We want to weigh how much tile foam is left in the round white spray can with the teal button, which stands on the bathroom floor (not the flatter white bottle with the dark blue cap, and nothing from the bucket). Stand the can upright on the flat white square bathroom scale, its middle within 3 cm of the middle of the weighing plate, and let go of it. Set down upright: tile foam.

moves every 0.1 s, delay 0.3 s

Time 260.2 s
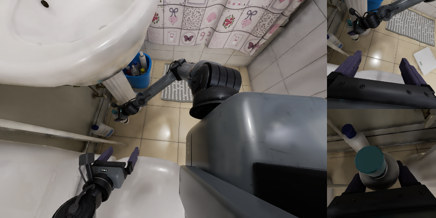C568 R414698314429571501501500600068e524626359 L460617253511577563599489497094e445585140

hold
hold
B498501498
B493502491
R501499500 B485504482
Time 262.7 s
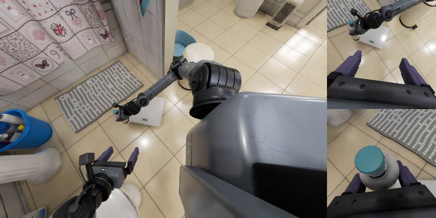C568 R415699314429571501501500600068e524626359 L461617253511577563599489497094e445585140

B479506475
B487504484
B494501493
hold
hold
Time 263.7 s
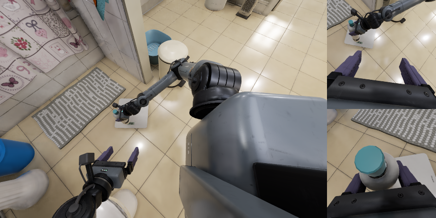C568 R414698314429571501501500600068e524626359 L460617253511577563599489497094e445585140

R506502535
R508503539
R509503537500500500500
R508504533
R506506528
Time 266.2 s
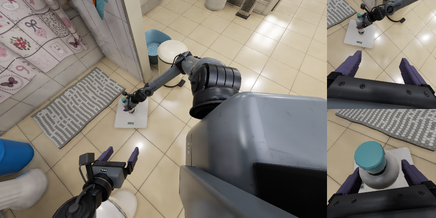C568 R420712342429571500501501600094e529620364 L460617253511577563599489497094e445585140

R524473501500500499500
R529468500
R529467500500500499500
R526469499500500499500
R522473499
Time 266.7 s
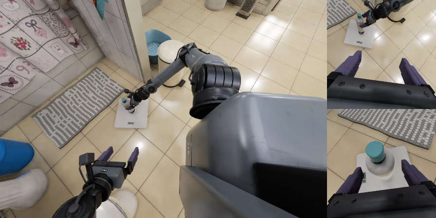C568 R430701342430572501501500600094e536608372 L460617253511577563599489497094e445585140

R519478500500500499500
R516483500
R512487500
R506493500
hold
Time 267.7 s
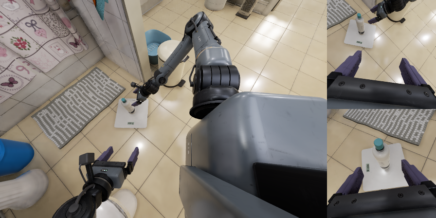C568 R444685342432573501501500600094e539585379 L460617253511577563599489497094e445585140

hold
hold
hold
hold
hold
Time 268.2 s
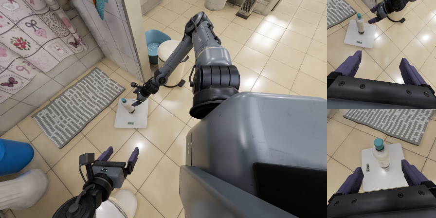C568 R444685342432573501501500600094e539585379 L460617253511577563599489497094e445585140

hold
hold
hold
hold
hold
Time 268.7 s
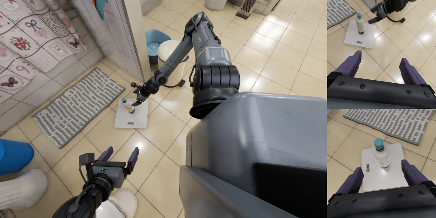C568 R444685342432573501501500600094e539585379 L460617253511577563599489497094e445585140

done
